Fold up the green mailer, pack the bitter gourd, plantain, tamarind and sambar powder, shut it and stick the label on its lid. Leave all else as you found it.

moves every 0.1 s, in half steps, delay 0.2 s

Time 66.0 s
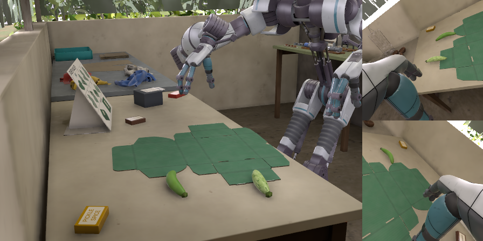C516 R514578634500600500423500436119t521486652i530630654m506630655e502561755 L618574539499600500577500564119t521513652i530370654m506370654e726580599

hold
R500494500e507508497 L500494500e506490497
R500478500e519514490 L500478500e513466495
R500458498498500502500e530508488 L500460500498500502500e519442494
R498442498e534496487 L500444498e521428494
R500436500e533488483 L500436500e519422490
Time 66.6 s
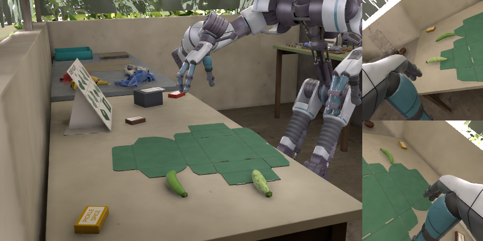C516 R514574634500600500423500436119t521486652i530630654m506630655e504563754 L618571539499600500577500564119t521513652i530370654m506370654e727577598

R500444500e530480488 L500442500e513430493
R502450500e527472493 L498448500e510438500
R500452500500500502500e528468499 L500452498498500502500e511440502
R500454500e529466501 L500454500e511442506
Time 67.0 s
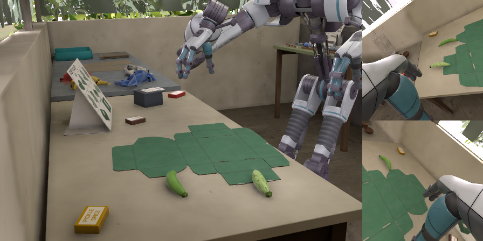C516 R514562634500600499423499436119t521486652i530630654m506630655e510560751 L618559539499600499577501564119t521513652i530370654m506370654e730562596

R500458500e531468502 L502458502e509442504
R500458500e535470500 L500460502e509440504
R502468500e541476500 L500468500502500498500e511440504
R502486502502500498500e546482507 L502484500e510448508
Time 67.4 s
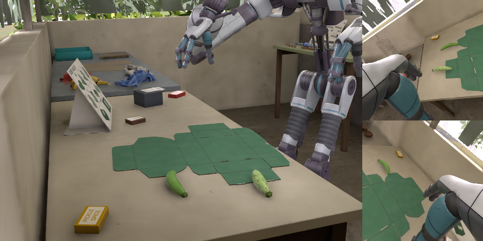C516 R514552634499600499423499436119t521486652i530630654m506630655e516553751 L618549539498600499577503564119t521513652i530370654m506370654e732550597

R500508502e542502504 L502504500502500498500e510466508
R502514500e526514499 L500512502e507486505
hold
R498494498
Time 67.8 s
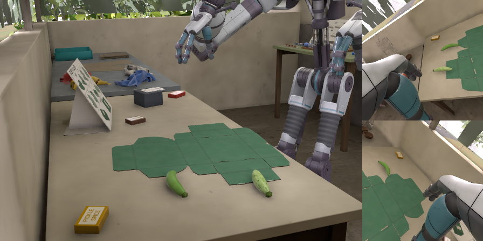C516 R514550634500600500423500436119t521486652i530630654m506630655e525549751 L619547539500600500577501564119t521513652i530370654m506370654e734539598

hold
hold
B500501500
B501503498
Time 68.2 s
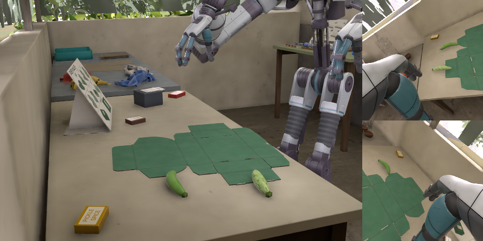C516 R514551634500600500423500436119t521486652i530630654m506630655e526552751 L618548539499600500577501564119t521513652i530370654m506370654e735539598

B502507497
L500500498502500500500 B504510495
B505513494
L501500496 B506516493
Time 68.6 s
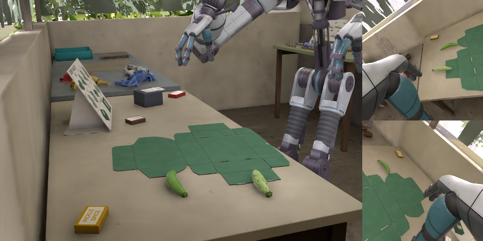C516 R514551633500600500423500437119t521486652i530630654m506630655e527552750 L618547538499600500577501563119t521513652i530370654m506370654e735539597

B506519492
B507522490
B508524488
B509527487
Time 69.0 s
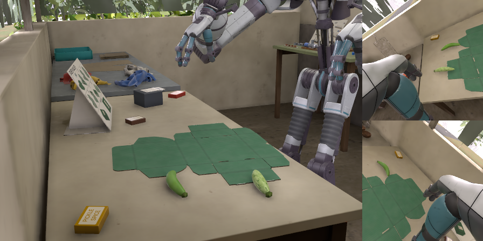C516 R514551629500600500421500438119t521486652i530630654m506630655e529552747 L616547532500600500579500562119t521513652i530370654m506370654e734539589

B510529487
B511531486
B512533485
B513535484
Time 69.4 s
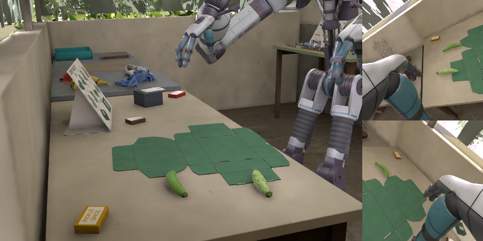C516 R515551624500600500419500441119t521486652i530630654m506630655e534551740 L613547522500600500581500559119t521513652i530370654m506370654e733539575

B513537483
B513538482
B514539482
B514540482
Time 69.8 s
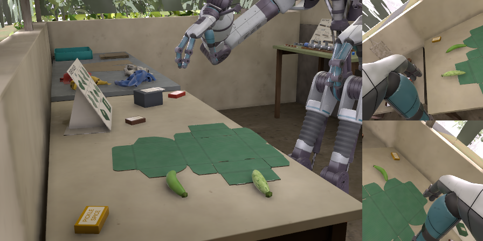C516 R515550616500600500416500445119t521486652i530630654m506630655e539551732 L608547510500600500584500555119t521513652i530370654m506370654e730539558

B514541481
B515542481
B515542481
B515542481
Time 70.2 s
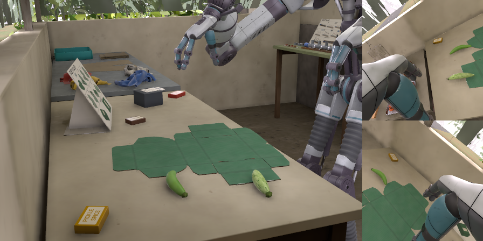C516 R515550607500600500414500450119t521486652i530630654m506630655e545551722 L602547496500600500587500550119t521513652i530370654m506370654e727539538

B514541481
B514540481
B514540481
B514539482
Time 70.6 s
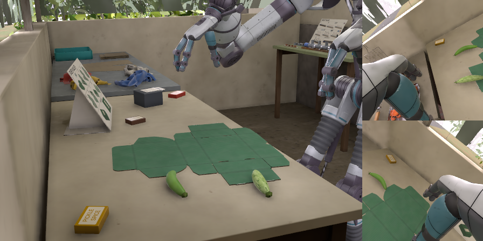C516 R514551597500600500411500454119t521486652i530630654m506630655e550551711 L595547482500600501589500545119t521513652i530370654m506370654e722539517

B514538483
B513537483
B512535484
B511533485
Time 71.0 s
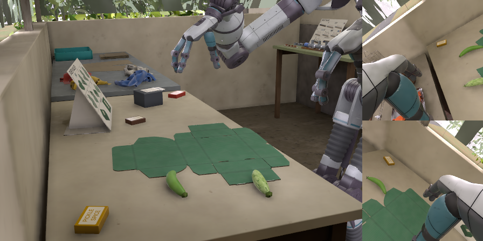C516 R513550589500600500409500459119t521486652i530630654m506630655e555551700 L588547470500600501591500541119t521513652i530370654m506370654e716539498

B511531486
B510529486
B509526487
B509524489
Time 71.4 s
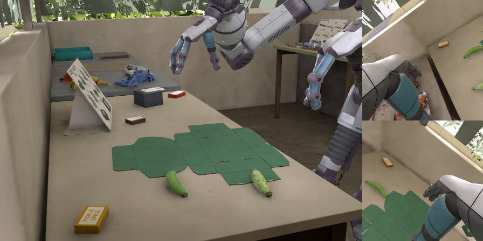C516 R512550582500600500407500463119t521486652i530630654m506630655e558551691 L581547460500600501593500537119t521513652i530370654m506370654e711539482

B508522490
B506519492
B505516493
B504512494
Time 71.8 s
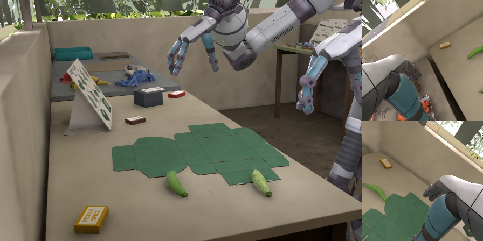C516 R510550577500600500406500466119t521486652i530630654m506630655e561551684 L576547452500600501594500534119t521513652i530370654m506370654e706539470

B503509495
B502506497
B502504499
hold
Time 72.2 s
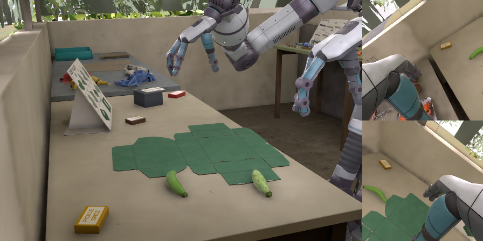C516 R510550575500600500405500468119t521486652i530630654m506630655e562551680 L573547449500600501595500532119t521513652i530370654m506370654e703539464

hold
hold
hold
Re510514488
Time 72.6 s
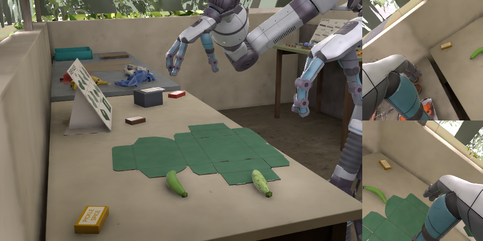C516 R509550574500600500405500468119t521486652i530630654m506630655e562551679 L573547449500600501595500532119t521513652i530370654m506370654e703539462

Re526536466
Re537552450
Re542554443
Re543550439
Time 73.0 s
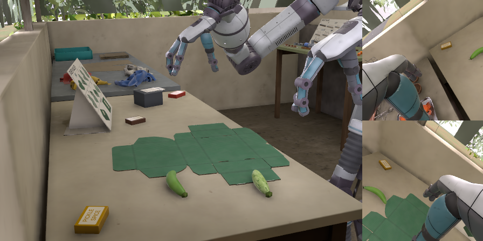C516 R509550574500600500405500468119t521486652i530630654m506630655e564555677 L573547449500600501595500532119t521513652i530370654m506370654e703539463

Re545546436
R500500500e545542434
Re546538434
Re546534432
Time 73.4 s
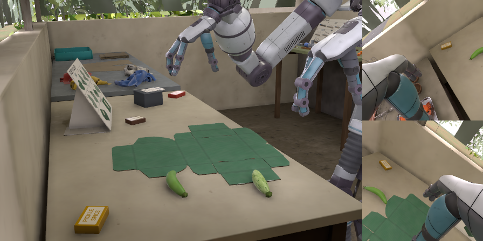C516 R509550574501600499405500468119t521486652i530630654m506630655e573565664 L573547449500600501595500532119t521513652i530370654m506370654e703539462

Re548530430
Re549526427
Re549520427
Re539514440
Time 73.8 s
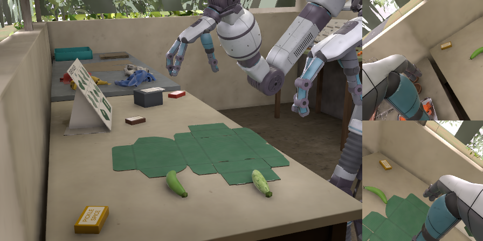C516 R509551574501600499405500468119t521486652i530630654m506630655e583573651 L573547449500600501595500532119t521513652i530370654m506370654e703539462

hold
hold
hold
hold
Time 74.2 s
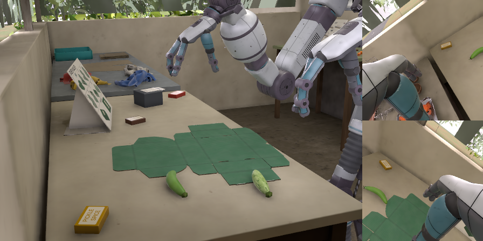C516 R510550574500600500405500468119t521486652i530630654m506630655e591576639 L573547448500600501595500532119t521513652i530370654m506370654e703539462

hold
R500502500
R499504504500502500500
R498512511500506502500
R496522519503510504500
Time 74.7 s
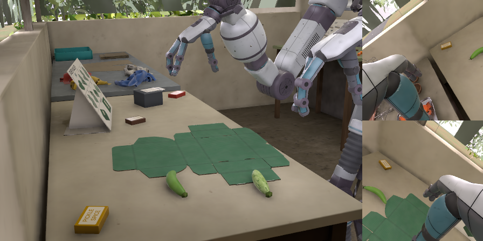C516 R509550574500600500405500468119t521486652i530630654m506630655e590576639 L573547449500600501595500532119t521513652i530370654m506370654e703539462

R493534530505516505500
R493542538505520507500e518522541
R493552548506524509500e525526556
R493556558507526513500e530530563
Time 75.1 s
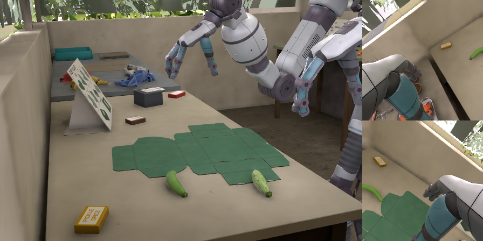C516 R508555578498600502403499474119t521486652i530630654m506630655e593578642 L573547449500600501595500532119t521513652i530370654m506370654e703539462

R496562564507528517500e537532568
R501568571508530519500e543534577
R504566577508530523500e547530587
R511562581511528526500e552526592
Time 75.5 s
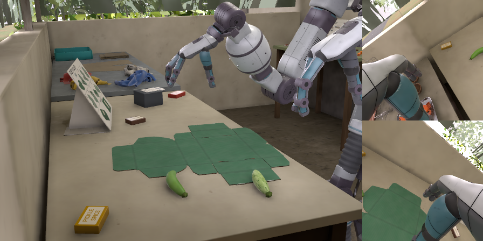C516 R507566590490599507401491492119t521486652i530630654m506630655e599584654 L573547449500600501595500532119t521513652i530370654m506370654e703539462

R518562582512526528500e557524597
R526558581510522533500e562520602
R531554578509518535500e565514608
R540548572509512535500e568506609
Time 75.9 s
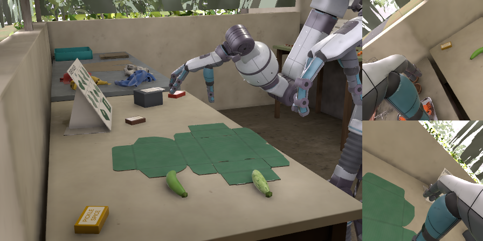C516 R508579607475595517404473511119t521486652i530630654m506630654e610590673 L573547449500600501595500532119t521513652i530370654m506370654e703539462

R549540566507506535500e568498609
R556534559507500535500e570492609
R564530549505496536500e569484607
R571524539504490534500e565476604
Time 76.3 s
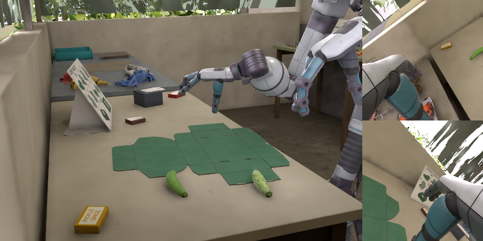C516 R516588622454585525416449517119t521486652i530630654m506630654e623591695 L573547449500600501595500532119t521513652i530370654m506370654e703539462

R577520530502484530500e562470602
R581520521501480526500e559466597
R584514514499478525500e554462590
R585512508498476521500e548458582
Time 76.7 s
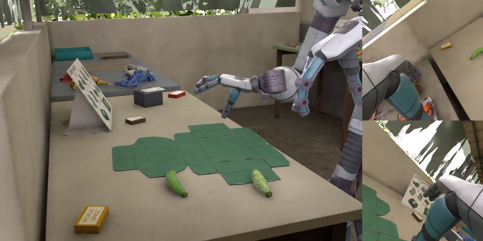C516 R529592630433571523429430511119t521486652i530630654m506630654e637587717 L573547449500600501595500532119t521513652i530370654m506370654e703539462

R586512504497474517500e543456575
R586510500496474513500e535456569
R581508497496476509500e530458559
R575506496495476507500e526460552
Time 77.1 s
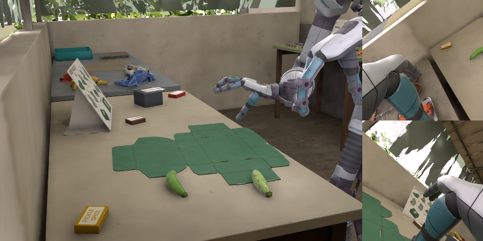C516 R547594632420560509440420501119t521486652i530630654m506630654e648578734 L573547449500600501595500532119t521513652i530370654m506370654e703539462

R566504495495478505500
R558506497496482503500
R546502497496486503500
R536502497498488500500
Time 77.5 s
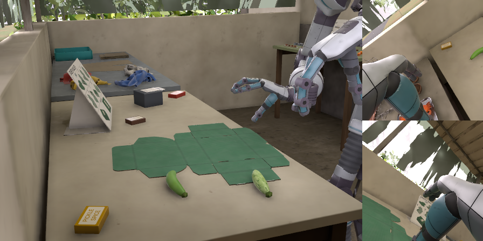C516 R563595630417555493445417494119t521486652i530630654m506630654e654570746 L573547449500600501595500532119t521513652i530370654m506370654e703539462

R522502498
R510500498500496500500
hold
hold
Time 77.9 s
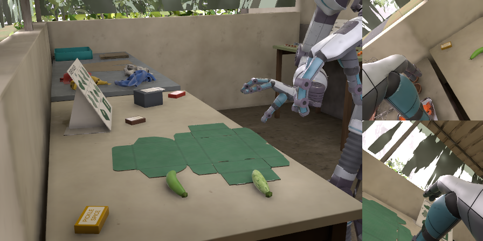C516 R571595629417555486446416490119t521486652i530630654m506630654e655566750 L573547449500600501595500532119t521513652i530370654m506370654e703539462

hold
R500504500t500503501i500497501m500496500 L484518546500514500500t500497501i500503501m500503500
R500508500t500506501i500493501m500493500 L469534592500528500500t500494501i500507501m500507500
R500512500t500510501i500490501m500490500 L459546618500534500500t500490501i500510501m500510500
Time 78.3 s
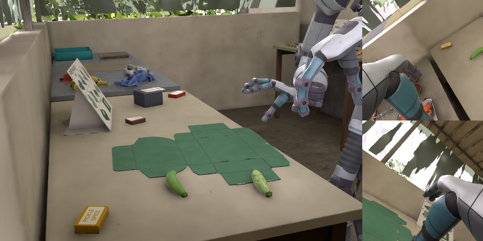C516 R571595629417554485447416490119t521486652i530630654m506630654e655565751 L573547449500600501595500532119t521513652i530370654m506370654e703539462

R500510498t500511501i500490500m500489500 L459542618500534500500t500489501i500510500m500511500
R502510498t500511500i500490500m500489500 L459542618502536502500t500489500i500510500m500511500
R502508498t500511500i500490500m500489500 L461542615502536502500t500489500i500510500m500511500
R502508498t500510500i500489500m500489500 L461542615502534502500t500490500i500511500m500511500e453542529
